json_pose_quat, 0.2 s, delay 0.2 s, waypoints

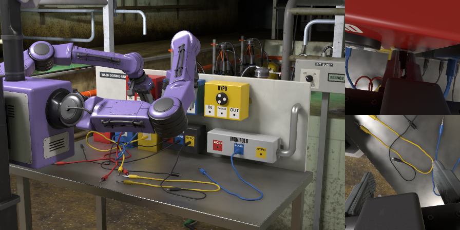R 380 -395 284, 9 19 -98, 91 -42 0, 94. L 651 -92 219, 55 0 -83, 0 -100 0, 13. Base. Camera -1001 -1210 610, 83 51 -22, 52 -86 0
{"right": {"position": [0.380, -0.395, 0.284], "rotation": [0.055, -0.839, -0.534, -0.089], "gripper": 0.094}, "left": {"position": [0.651, -0.092, 0.219], "rotation": [0.002, -0.958, 0.003, -0.288], "gripper": 0.013}, "base": [0.000, 0.000, 0.000]}

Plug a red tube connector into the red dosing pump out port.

{"right": {"position": [0.384, -0.395, 0.282], "rotation": [0.056, -0.839, -0.534, -0.087]}, "left": {"position": [0.648, -0.092, 0.218], "rotation": [0.000, -0.954, 0.002, -0.300], "gripper": 0.000}}
